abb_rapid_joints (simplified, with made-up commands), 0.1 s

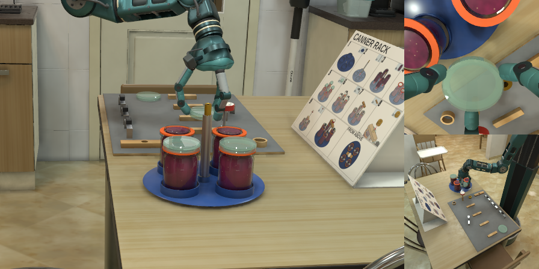R joints 39 9 93 -25 -71 -138, 365 -291 123, 0 1 -100, -18 98 1, 66, tips 0 -40 152, 37 21 152, -35 20 152. Torso joints 783. Base. Camera -175 -1592 509, 36 88 -30, 93 -36 5
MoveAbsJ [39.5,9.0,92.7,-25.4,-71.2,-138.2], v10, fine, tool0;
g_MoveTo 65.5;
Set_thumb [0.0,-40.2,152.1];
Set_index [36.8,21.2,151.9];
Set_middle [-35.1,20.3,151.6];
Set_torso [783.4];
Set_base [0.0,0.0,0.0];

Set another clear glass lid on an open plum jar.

MoveAbsJ [44.0,16.1,86.1,-23.3,-69.6,-142.6], v400, fine, tool0;
g_MoveTo 50.8;
Set_thumb [0.0,-25.2,148.5];
Set_index [15.5,8.7,145.8];
Set_middle [-16.7,9.6,145.8];
